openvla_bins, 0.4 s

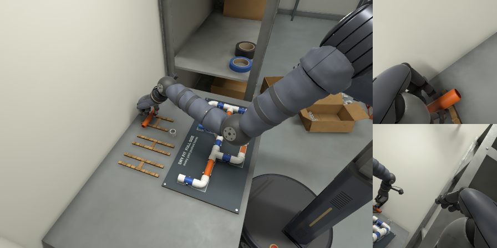R 474 -172 897, -85 27 45, -51 -63 -59, 96, tips 15 -12 123, 21 106 124, 4 106 125, -13 107 122, -28 104 102. L -159 -43 964, 1 68 73, 93 26 -26, 6, tips 15 -31 124, 16 -60 126, 7 -44 70, -10 -40 62, -21 -40 56. Camera 700, -1 -68 -73

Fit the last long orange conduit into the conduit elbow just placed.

128 128 128 128 128 128 255 128 128 128 128 128 128 128 128 128 128 128 128 128 128 128 128 124 123 128 128 128 0 128 128 128 128 128 128 128 128 125 128 128 125 127 128 126
